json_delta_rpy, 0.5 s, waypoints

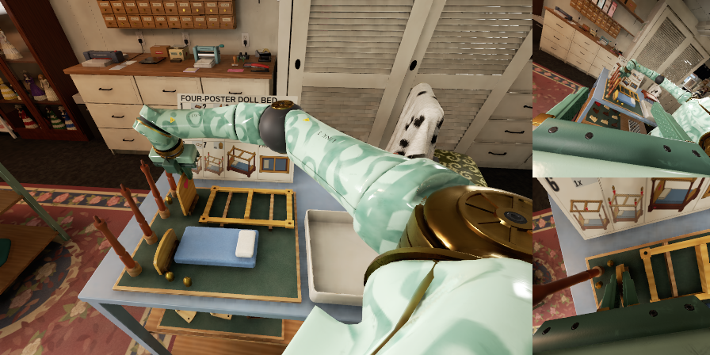R 658 -291 116, 20 -25 -95, -79 -62 0, 7. L 353 405 368, 49 -86 -14, -78 -51 36, 110. Base. Head -48 40. Camera 131 -63 543, 51 -57 -64, -74 -67 0

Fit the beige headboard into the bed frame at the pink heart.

{"right": {"position": {"x": -53.7, "y": -55.1, "z": 38.7}, "rotation": {"roll": 0.0, "pitch": 0.1, "yaw": 0.0}, "grip": 0.00}, "left": {"position": {"x": -0.5, "y": 0.1, "z": 0.5}}, "base": {"forward": 0.0, "left": -0.2, "turn_left": 0.0}, "head": {"pan": 0.5, "tilt": 0.1}}
